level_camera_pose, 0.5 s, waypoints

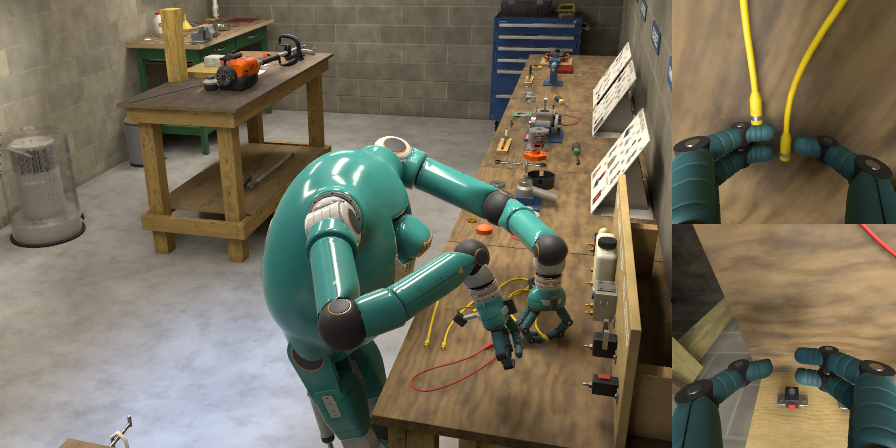R 330 850 1294, 36 91 -22, 33 10 94, 21, tips 0 -20 129, 12 18 130, -12 18 130. L 461 956 1548, 0 100 0, 99 0 17, 18, tips 0 18 128, 12 -17 129, -12 -17 129. Base. Camera 954, -1 38 92, 100 3 0
R583713574536591478533510594021t500500500i500500500m500500500 L615739637500600500599500517018t500500500i500500500m500500500 B500500500

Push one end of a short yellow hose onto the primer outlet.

R583712574536590478533510594021t500500499 L615740638500600500599500516012t500497502i500503502m500503502
